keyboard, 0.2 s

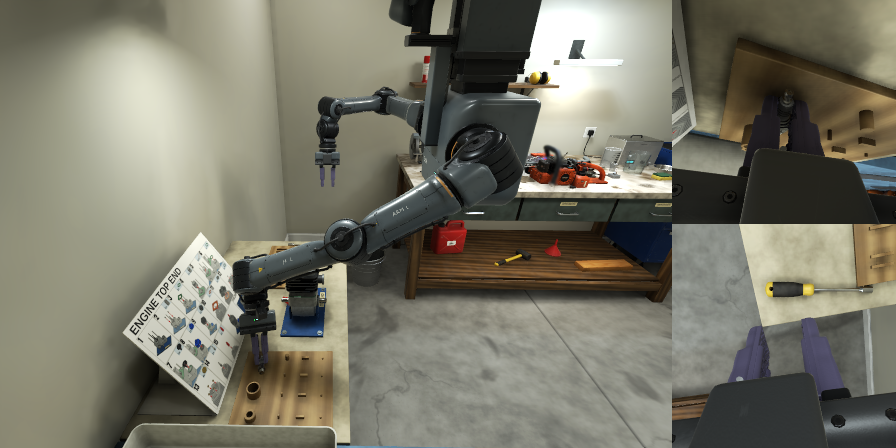R -31 470 1251, 0 97 -26, -100 1 2, 30. L -200 743 637, 11 83 -54, 98 0 21, 11. Base. Camera 772, 0 46 89, 100 0 0

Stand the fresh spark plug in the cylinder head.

L> r10 x5
